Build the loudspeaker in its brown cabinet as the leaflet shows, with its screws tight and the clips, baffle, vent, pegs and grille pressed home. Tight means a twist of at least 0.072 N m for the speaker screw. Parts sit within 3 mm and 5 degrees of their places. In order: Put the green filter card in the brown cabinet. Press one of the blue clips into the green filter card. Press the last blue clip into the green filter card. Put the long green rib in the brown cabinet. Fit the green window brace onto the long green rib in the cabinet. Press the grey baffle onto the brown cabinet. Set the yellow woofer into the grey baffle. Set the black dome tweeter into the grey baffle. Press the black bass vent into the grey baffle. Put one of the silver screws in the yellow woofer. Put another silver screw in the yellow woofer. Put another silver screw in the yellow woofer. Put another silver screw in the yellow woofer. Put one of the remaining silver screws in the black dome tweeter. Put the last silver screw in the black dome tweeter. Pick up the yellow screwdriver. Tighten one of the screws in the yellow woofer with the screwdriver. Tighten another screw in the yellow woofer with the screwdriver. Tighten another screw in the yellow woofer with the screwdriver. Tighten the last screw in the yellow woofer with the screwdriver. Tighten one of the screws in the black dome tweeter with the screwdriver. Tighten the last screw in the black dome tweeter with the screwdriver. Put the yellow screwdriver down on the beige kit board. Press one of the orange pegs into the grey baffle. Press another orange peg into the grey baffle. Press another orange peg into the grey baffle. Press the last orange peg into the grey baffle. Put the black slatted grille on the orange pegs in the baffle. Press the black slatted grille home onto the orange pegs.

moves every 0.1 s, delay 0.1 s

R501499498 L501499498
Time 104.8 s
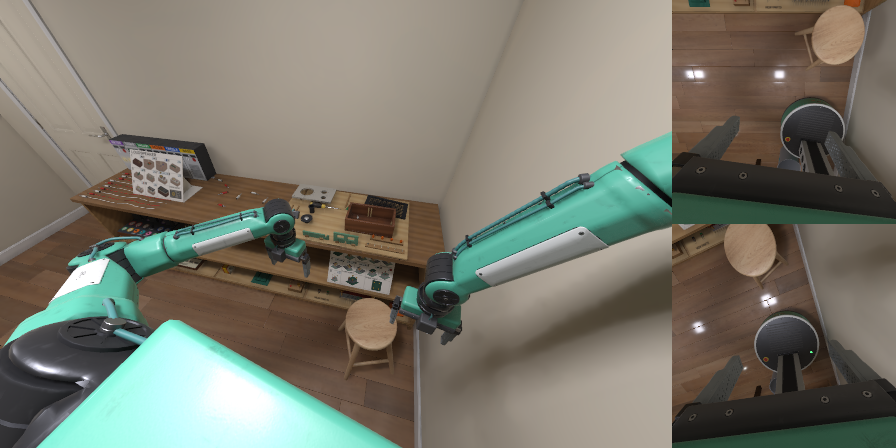C542 R549639309500600500592500461110e590503288 L462646360500600500592500461110e378598322 E524542

B501503500
B505509499
R499500499 B510519497
B515528495
L497501503 B520537494
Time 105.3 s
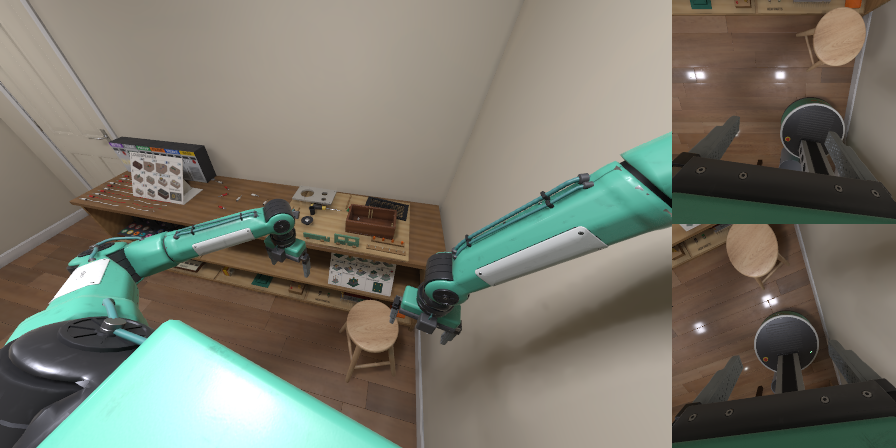C542 R549639310500600500592500461110e589504289 L462646361500600501592501461110e378598323 E524542

B524545493
B528551492
R499499499 B530556491
B532559490
B533561490
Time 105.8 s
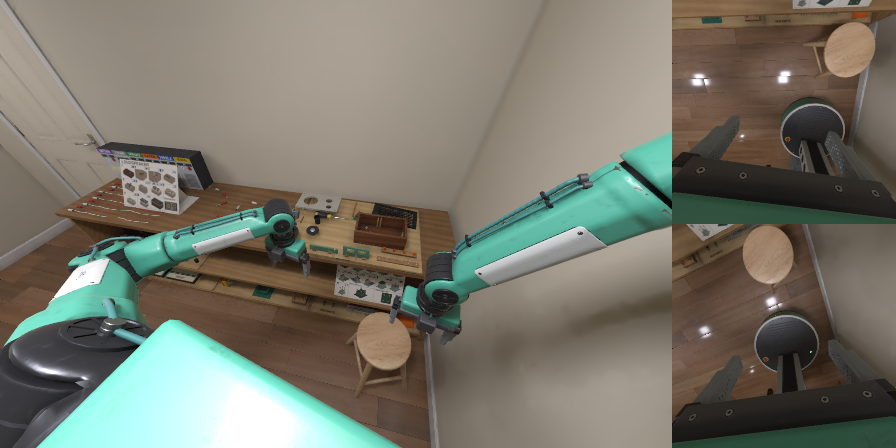C542 R549639310500600499592500461110e592504286 L462646361500600500592500461110e380598319 E524542

B534561490
B532560491
B531558491
B529553491
B526547492
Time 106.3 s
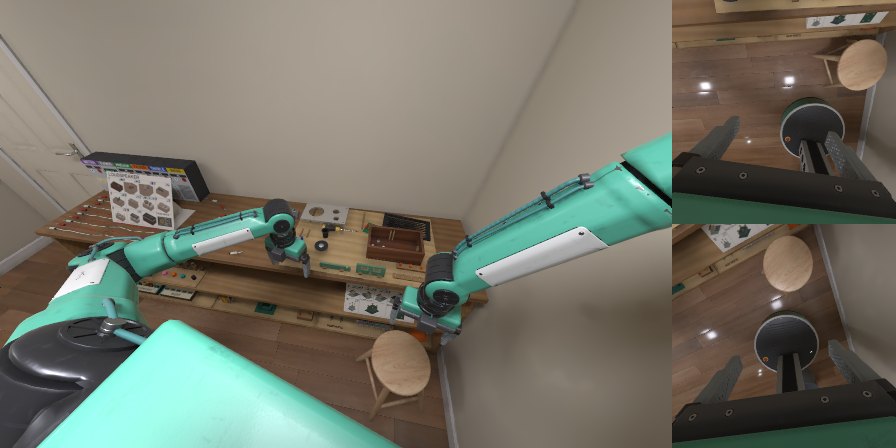C543 R549639309500600499592500461110e592503285 L462646360500600500592500461110e380598319 E524542

B522541494
B517533495
B512524496
B507514498
B504506499
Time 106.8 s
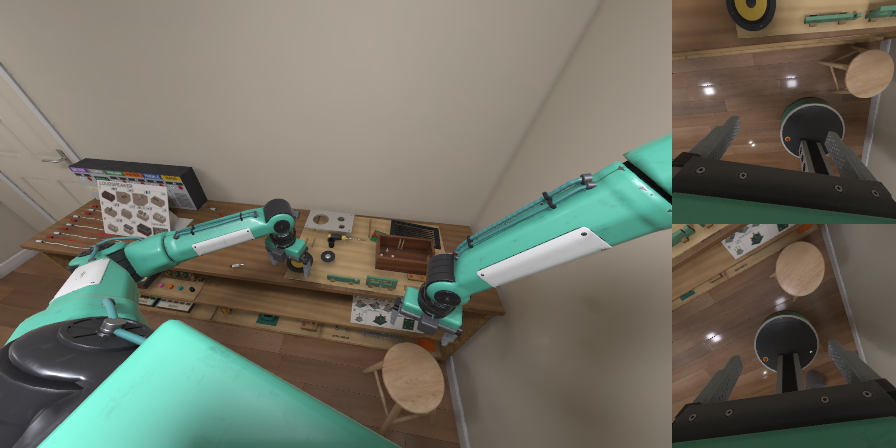C543 R550639308500600499592500461110e592503285 L463646359500600500592500461110e380598320 E524542

L502498497 B506505499
B512510498
B521517496
B528523494
B535529493
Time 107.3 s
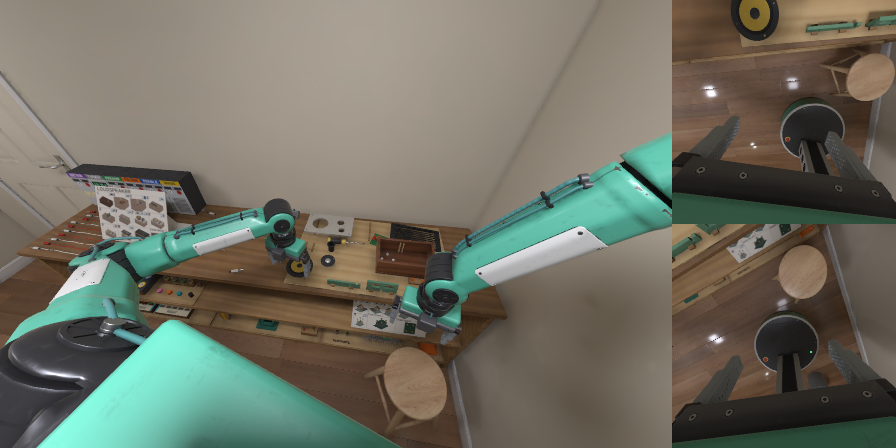C542 R549639311500600500592500461110e589504289 L462646362500600501592501461110e378598323 E524542

B541535493
B547539492
B550541491
B552543490
B554545490
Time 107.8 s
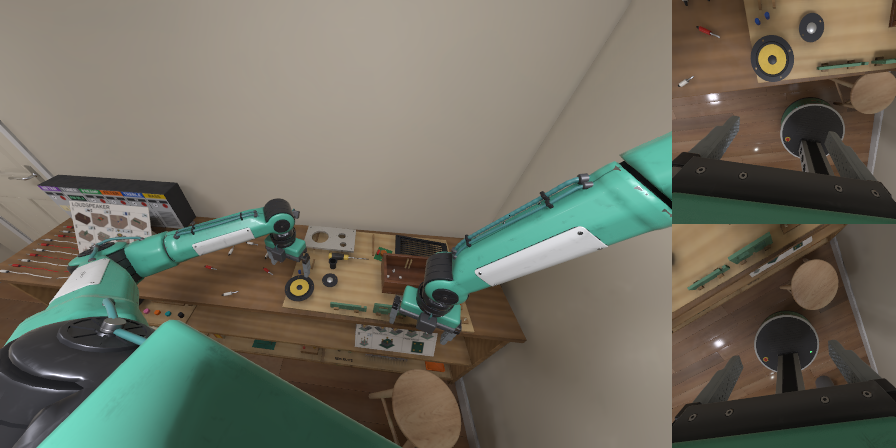C542 R549639310500600500592500461110e590504288 L462646361500600500592500461110e379598323 E524542

B555545490
B554544490
B551542490
B548539491
B543536492
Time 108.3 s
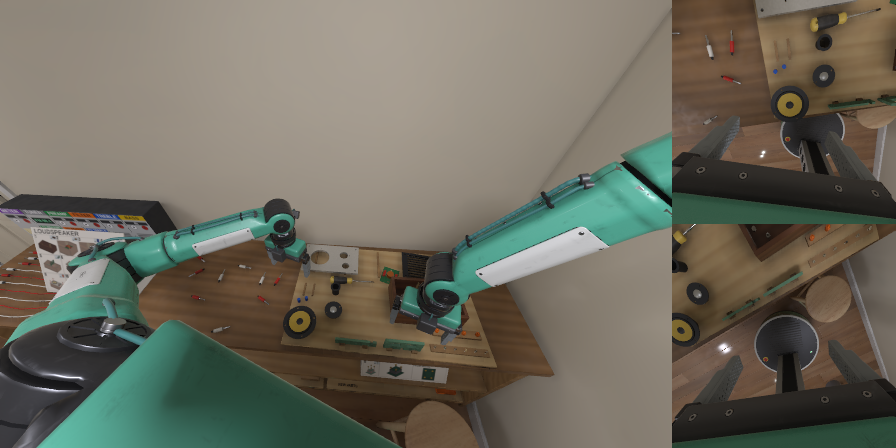C543 R549639309500600499592500461110e591503284 L462647360500600500592500461110e379598318 E524542

B537531493
B531526494
B524520496
B516513497
B508506498
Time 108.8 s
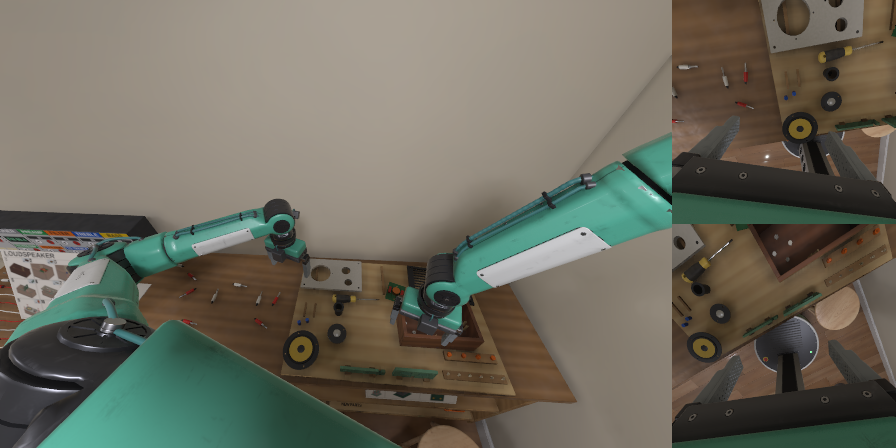C543 R550639308500600499592500461110e590503286 L463646360500600500592500461110e379598321 E524542

hold
hold
hold
hold
hold
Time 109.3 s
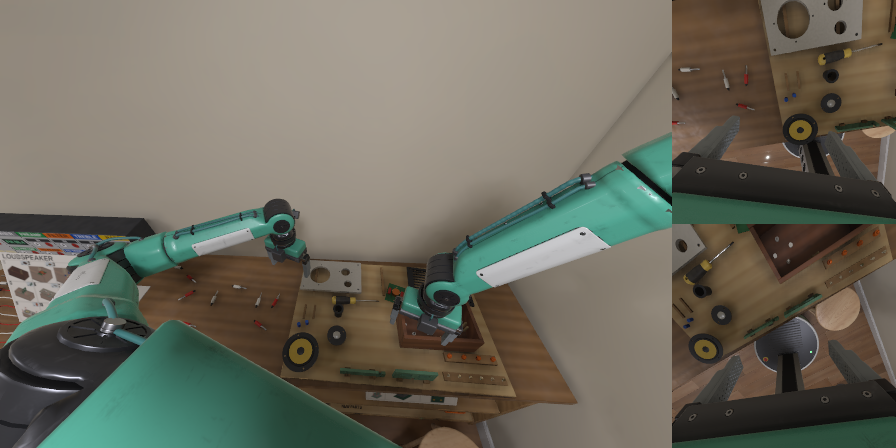C542 R549639309500600500592500461110e590503288 L462646360500600501592500461110e378598323 E524542

hold
hold
hold
hold
hold
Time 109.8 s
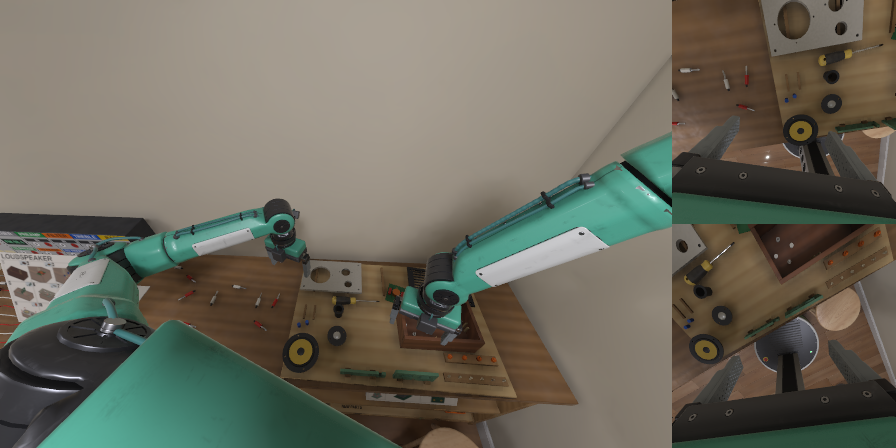C542 R549639309500600499592500461110e590503288 L462646360500600500592500461110e378598322 E524542

hold
Re504504499 Le501503501
hold
Re505505496 Le501506502
hold
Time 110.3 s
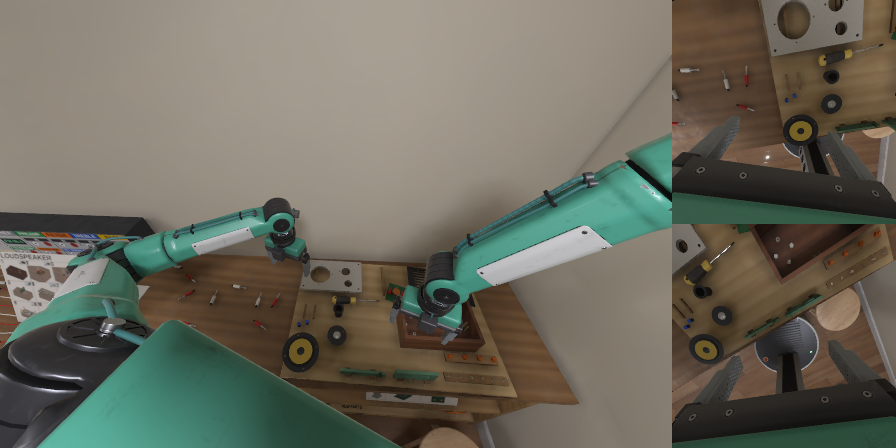C542 R549638309500600499592500461110e590503287 L462645360500600500592500461110e378598322 E524542

R500499498e507506495 L500498498e502508503
Re508507494 Le502508503
Re508508493 Le502510503
Re507507493 Le502509503
Re508508492 Le502510504
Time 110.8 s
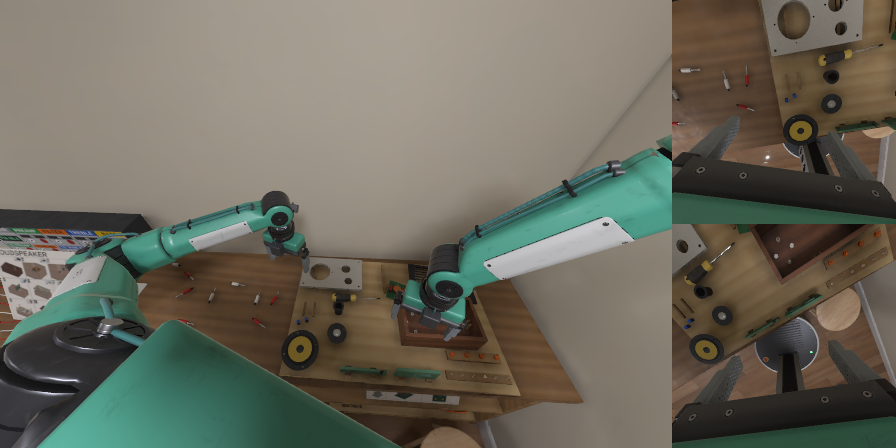C542 R549633309500600500592500461110e593500284 L462640360500600500592500461110e378596323 E524542

Re509509491 Le502512504
Re509510491 Le503513504
Re509510490 Le503513504
R501499498e509511490 Le503514505
Re509512489 Le503515505
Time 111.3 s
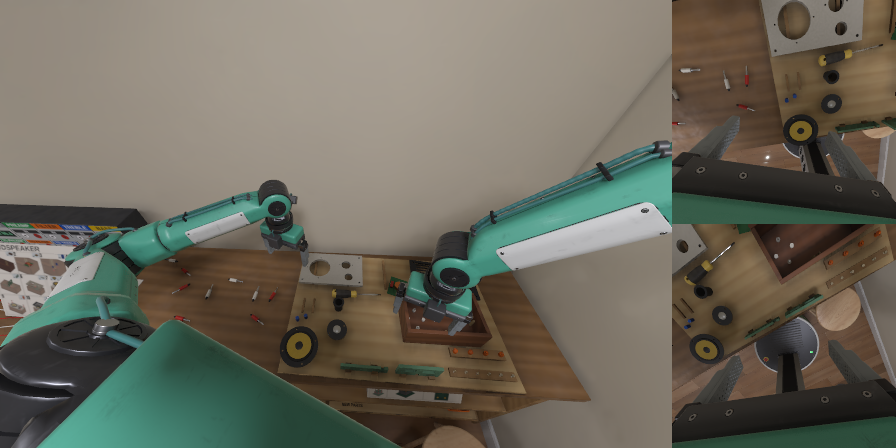C542 R549625309500600500592500461110e596495279 L462632360500600500592500461110e378593325 E524542

Re509513488 L500498499e504515506
Re509514488 Le504516506
Re508514488 Le504517506
Re508515488 Le505517506
R500499498e508515488 Le505517507
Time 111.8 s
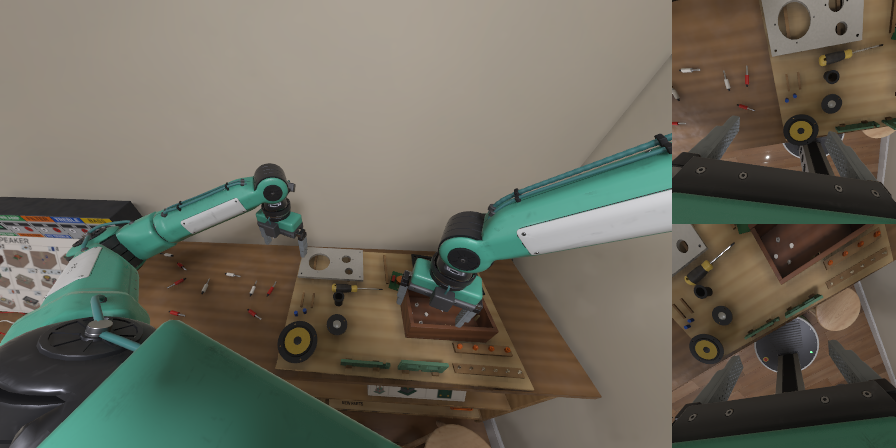C542 R549614309500600500592500461110e600491273 L462621361500600500592500461110e379590327 E524542

Re507515488 Le505517507
Re507516488 Le506517507
Re507517488 Le506517507
Re507517488 Le507517508
Re506517489 Le506516508
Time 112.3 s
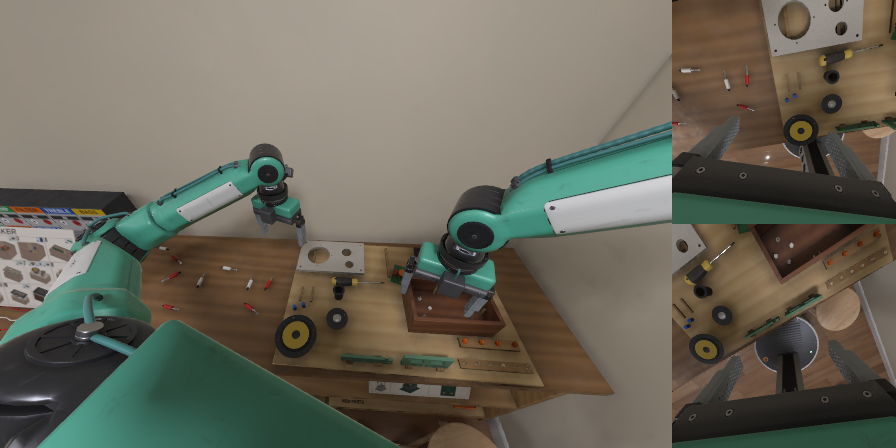C542 R549603309500600500592500461110e604487266 L462610361500600500592500461110e381587330 E524542

Re506517489 Le506514508
Re505517490 Le504509508
Re504517490 L501499499e502505507
Re504517490 Le501502507
Re504518490 Le501501506
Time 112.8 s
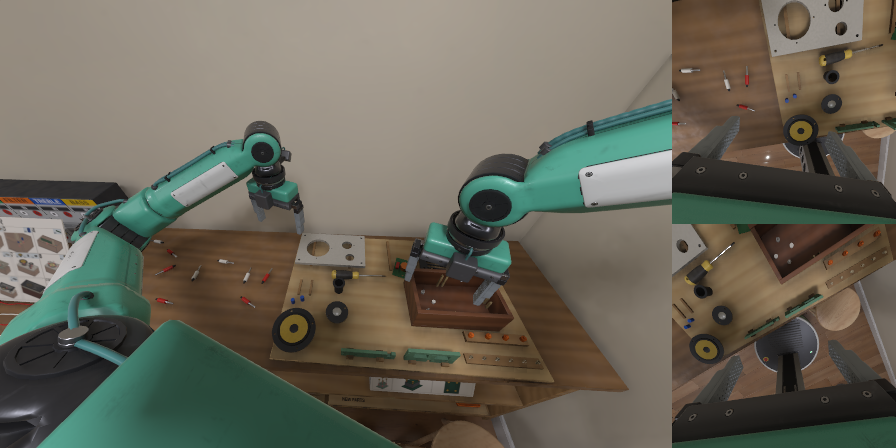C542 R549592309500600500592500461110e606483259 L462599361500600500592500461110e383582334 E524542

R500499499e503518490 Le500501506
Re503519491 Le501501505
Re503519491 Le501501505
Re503519491 Le501502505
Re502519491 L500499499500501501500e502502504
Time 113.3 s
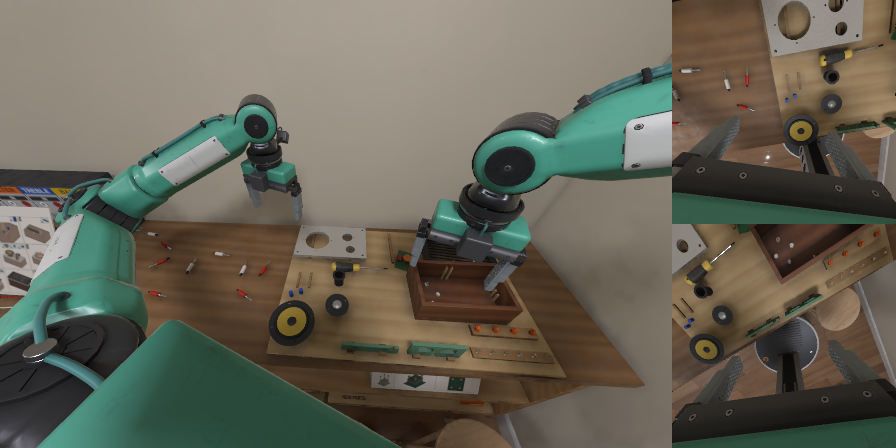C542 R549580310500600500592500461110e608481253 L462587361500600500592500461110e382570336 E524542

Re502519492 L500498499e502501504
Re502518492 L501498499501500500500e501501503
Re501518493 L501499498e501502502
Re500518493 Le501502501
Re500519493 Le502502502
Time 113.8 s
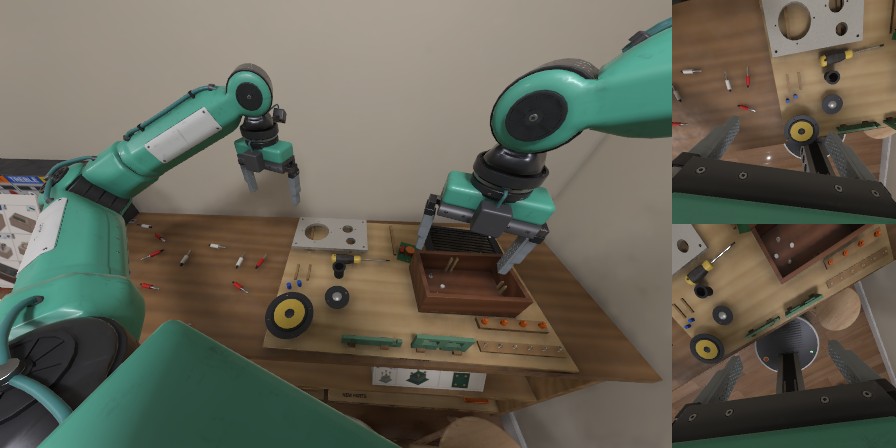C542 R549568310500600500592500461110e609479248 L462576361500600501592500461110e382560338 E524542

Re500520493 Le503503502
Re500519494 Le503504502
Re500517495 Le503502501
Re500514496 Le502501500
R500500498e500513497 Le502500500
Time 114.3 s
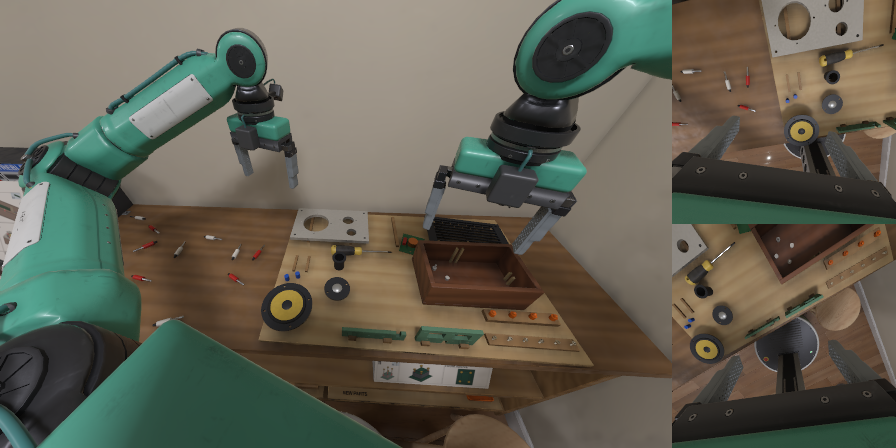C542 R549557310500600500592500461110e609477243 L462565361500600500592500461110e383550338 E524542

R500500498e499512498 Le502500500
Re499511498 L500499499500500501500e502500500
Re499510499 Le502501500
Re500509500 Le501501500
Re500508500 L501500498e501501499
